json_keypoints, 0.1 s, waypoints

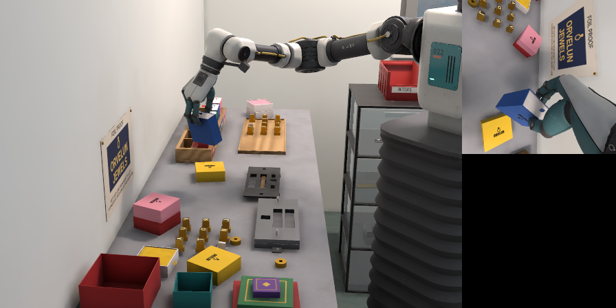R 423 -561 232, -20 -31 -93, 94 22 -27, 31, tips 15 24 124, 24 70 125, 6 70 125, -11 43 56, -22 42 51. Base. Camera 1361 899 738, -55 -77 -34, -81 58 0
{"arm": {"points": [446.6, -523.9, 343.6, 398.8, -566.6, 238.9, 446.8, -555.6, 225.0], "thumb": [14.9, 24.1, 124.3], "index": [23.6, 70.2, 124.9], "middle": [6.2, 70.4, 124.7], "ring": [-10.5, 43.0, 55.9], "little": [-22.0, 41.7, 50.6]}, "base": [0.0, 0.0, 0.000]}

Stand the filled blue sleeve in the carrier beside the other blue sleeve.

{"arm": {"points": [446.4, -523.5, 343.7, 405.5, -564.7, 237.1, 439.6, -556.8, 227.2], "thumb": [15.4, 36.6, 121.8], "index": [22.4, 63.3, 124.1], "middle": [6.4, 64.4, 123.7], "ring": [-10.3, 42.4, 56.1], "little": [-21.6, 41.7, 50.6]}, "base": [-17.2, -21.8, -0.002]}
